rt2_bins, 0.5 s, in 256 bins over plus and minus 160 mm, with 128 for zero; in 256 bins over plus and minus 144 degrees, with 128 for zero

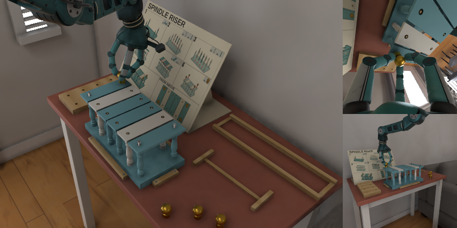R 580 10 169, -33 19 -93, -80 47 38, 25, tips 0 -21 153, 18 11 153, -18 10 153. Base. Camera -227 -509 763, 72 32 -62, 41 -91 1

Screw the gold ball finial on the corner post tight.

0 126 128 128 128 128 86 242 128 139 124 120 123 123 137 123 123 128 128 128
